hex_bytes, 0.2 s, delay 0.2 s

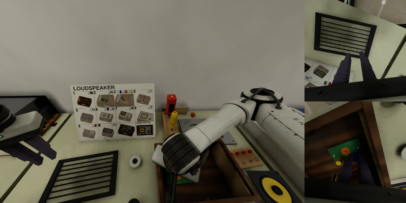R 79 470 143, 8 98 18, -91 0 42, 14. L -350 353 141, 0 100 0, -86 0 -50, 24. Base. Camera 1305, 0 63 77, 100 0 0

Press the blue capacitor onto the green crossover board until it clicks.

814800845800800800FFC800800800800800800CF4800800800
